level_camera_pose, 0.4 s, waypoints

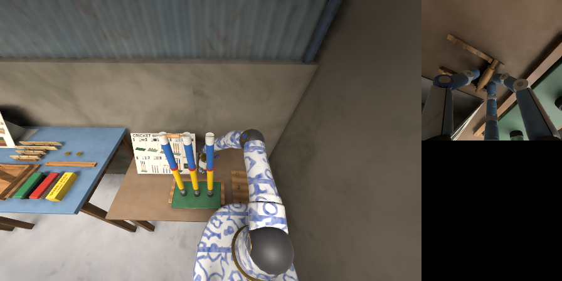R -34 894 505, 1 100 0, -2 0 -100, 20, tips 0 -34 147, 9 5 147, -9 5 147. Base. Camera 917, 0 75 66, 100 0 0
R491724376501600500498500400020t500500500i500500500m500500500 B500500500

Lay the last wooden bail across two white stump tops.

R491724376501600500498500400010t500505500i495497500m505498500
